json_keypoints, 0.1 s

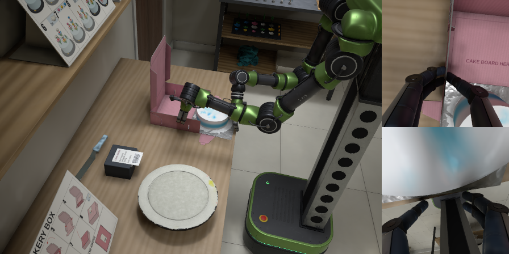R 390 11 16, -22 -1 -98, -8 -100 3, 64, tips 0 -42 145, 12 39 147, -12 40 147. L 657 128 68, 21 0 -98, 1 -100 0, 0, tips 0 7 144, 12 -6 146, -12 -6 146. Base. Camera 358 1401 1221, 14 -72 -68, -97 -24 5
{"right": {"points": [416.4, 11.9, 133.0, 393.7, 52.7, 14.7, 387.1, -31.2, 17.0], "thumb": [0.0, -41.6, 144.9], "index": [11.5, 39.2, 146.8], "middle": [-11.5, 40.2, 147.0]}, "left": {"points": [632.0, 127.8, 185.1, 657.3, 118.4, 67.8, 657.1, 138.4, 67.8], "thumb": [0.0, 7.0, 144.3], "index": [11.5, -6.1, 146.3], "middle": [-11.5, -6.1, 145.8]}, "base": [0.0, 0.0, 0.000]}

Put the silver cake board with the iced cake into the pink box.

{"right": {"points": [413.9, 9.5, 134.5, 400.7, 50.8, 14.5, 386.9, -34.7, 17.9], "thumb": [0.0, -43.6, 144.9], "index": [11.5, 40.8, 147.0], "middle": [-11.5, 40.6, 147.1]}, "left": {"points": [632.4, 128.2, 182.4, 657.2, 118.6, 64.9, 657.0, 138.6, 64.9], "thumb": [0.0, -12.1, 133.8], "index": [11.5, 11.7, 137.4], "middle": [-11.5, 8.5, 138.8]}, "base": [-0.7, 0.1, 0.000]}
